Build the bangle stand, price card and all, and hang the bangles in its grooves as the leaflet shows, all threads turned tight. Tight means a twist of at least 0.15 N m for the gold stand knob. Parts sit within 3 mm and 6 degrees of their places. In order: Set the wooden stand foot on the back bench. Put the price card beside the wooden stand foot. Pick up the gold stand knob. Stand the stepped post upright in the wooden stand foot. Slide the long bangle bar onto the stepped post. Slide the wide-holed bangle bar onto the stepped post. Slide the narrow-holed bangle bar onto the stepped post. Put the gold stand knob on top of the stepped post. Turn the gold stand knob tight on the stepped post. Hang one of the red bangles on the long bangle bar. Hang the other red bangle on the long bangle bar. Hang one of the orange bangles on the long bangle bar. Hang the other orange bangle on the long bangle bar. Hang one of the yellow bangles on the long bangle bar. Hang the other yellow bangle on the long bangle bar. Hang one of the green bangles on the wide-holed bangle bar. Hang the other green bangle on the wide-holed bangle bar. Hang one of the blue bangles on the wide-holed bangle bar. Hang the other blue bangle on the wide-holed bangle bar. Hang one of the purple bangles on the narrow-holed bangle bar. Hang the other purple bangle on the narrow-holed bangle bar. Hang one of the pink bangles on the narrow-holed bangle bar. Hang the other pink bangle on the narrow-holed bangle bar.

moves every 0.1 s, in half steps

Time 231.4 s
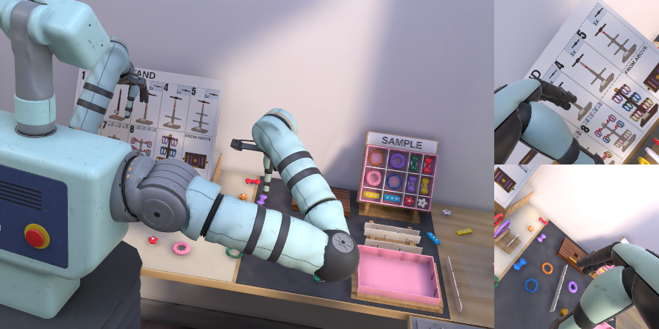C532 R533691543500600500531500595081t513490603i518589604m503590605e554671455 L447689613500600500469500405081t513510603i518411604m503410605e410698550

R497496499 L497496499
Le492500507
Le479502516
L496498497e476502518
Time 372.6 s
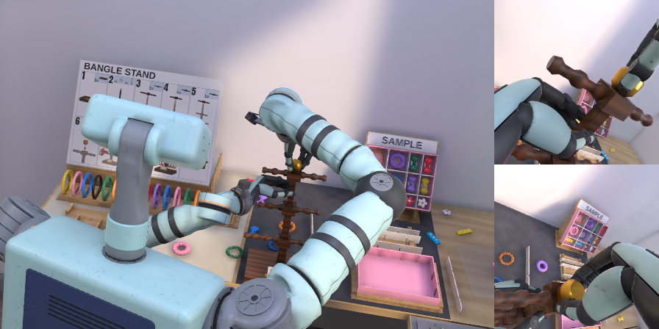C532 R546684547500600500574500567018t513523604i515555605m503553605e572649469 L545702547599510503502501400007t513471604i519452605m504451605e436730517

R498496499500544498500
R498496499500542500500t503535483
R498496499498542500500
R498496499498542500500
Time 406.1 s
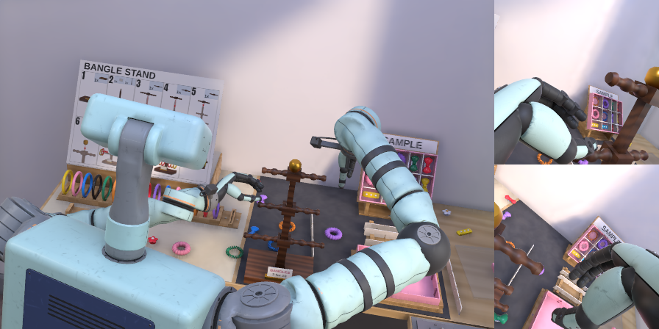C532 R575688540499600499531502595038t512514604i518565606m503565605e590662450 L526707550596527498491522403024t512479604i517443605m502443605e412725525

R579552485500492498500 L449522512530512522500
R576554482500490498500 L451520512528512520500
R573556480500490500500 L452522514528512522500
R572558476502490500500 L453522518528514522500m501500500e444446516
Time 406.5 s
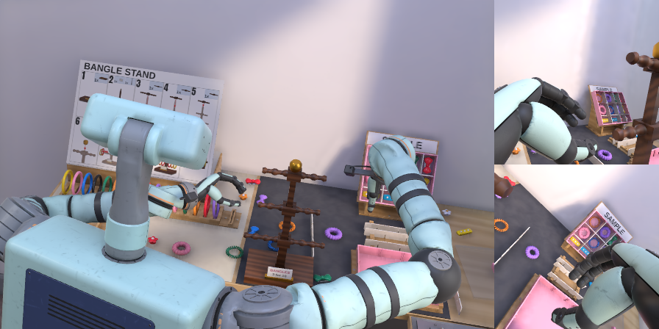C532 R593700537499600498524502597038t512514604i518565606m503565605e594669442 L515713553590543497478541411026t512480604i518442605m503441605e397717528

R570560473502490500500 L454522522528514522500t501498500i500502500m501502500e450444514
R567560471502490500500 L455524525528512522500t501496500i500504500m500504500e457448510
R561558473502490500500 L454526530526512522500t501497500i500504500
R537534483501494498500 L455524536526512522500t500497500i500504500m500504500
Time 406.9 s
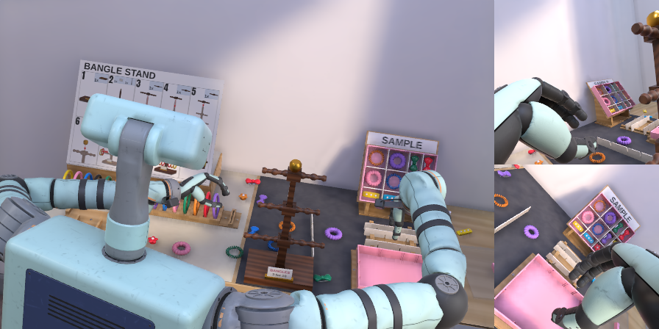C532 R608714531499600499516501599038t512514604i518565606m503565605e597676435 L505719559582558500462554425020t513477604i518445605m503444605e387706530

R511508493501498498500 L456524540528512522500t500498501i500503500m500504500
L455526544528512522500t500498501
L457528550528512522500t500497500
L457528554528512522500t500496499i500503499m500501500
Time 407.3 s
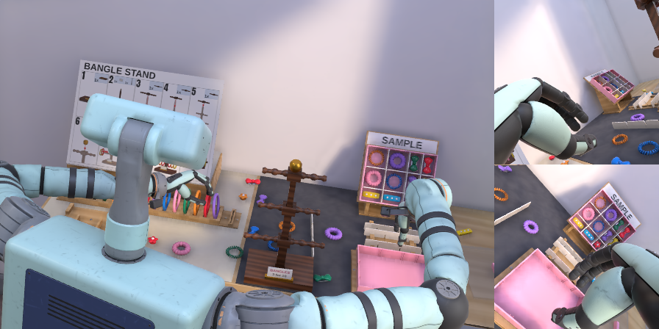C532 R610715530500600500515500599038t512514604i518565606m503565605e597677434 L495726570571570506446561442014t513475604i518448605m503448605e382698531

L459528553526512522500t501487496i499509497m500504499
L459528553526510522500t500498500i500501500m500501500
L459526551528510522500t501491498i500504499m500503499
L459522543528512524500t499505502i500495502m500498501
